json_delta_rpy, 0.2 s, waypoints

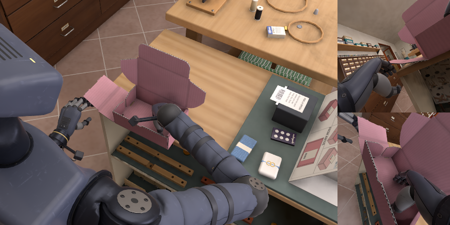R 506 -20 816, 1 0 -100, 75 66 1, 82, tips 16 -2 124, 21 95 125, 3 95 125, -13 96 121, -27 96 107. L 444 238 791, 82 4 -57, -55 -18 -81, 40, tips 15 -20 124, 21 -74 126, 4 -74 125, -12 -75 121, -27 -77 109. Base. Camera -100 -395 1800, 54 30 -78, 52 -86 3

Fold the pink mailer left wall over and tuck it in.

{"right": {"position": {"x": -2.2, "y": -1.1, "z": -7.7}, "rotation": {"roll": -0.2, "pitch": 0.5, "yaw": 0.2}, "grip": 0.87, "thumb": {"thumb_x": -0.3, "thumb_y": 0.1, "thumb_z": 0.0}, "index": {"index_x": 0.0, "index_y": 0.2, "index_z": 0.0}, "middle": {"middle_x": 1.5, "middle_y": 1.6, "middle_z": 1.0}, "ring": {"ring_x": 0.0, "ring_y": 0.2, "ring_z": 0.0}, "little": {"little_x": -0.2, "little_y": 1.2, "little_z": -0.2}}, "left": {"position": {"x": -1.9, "y": -10.6, "z": 38.0}, "rotation": {"roll": -7.4, "pitch": 5.4, "yaw": -2.8}, "grip": 0.42, "thumb": {"thumb_x": -0.7, "thumb_y": -0.2, "thumb_z": 0.0}, "index": {"index_x": 0.0, "index_y": -0.7, "index_z": 0.0}, "middle": {"middle_x": 0.0, "middle_y": -0.6, "middle_z": 0.0}, "ring": {"ring_x": 0.0, "ring_y": -0.6, "ring_z": 0.0}, "little": {"little_x": 0.4, "little_y": 0.2, "little_z": -0.1}}}
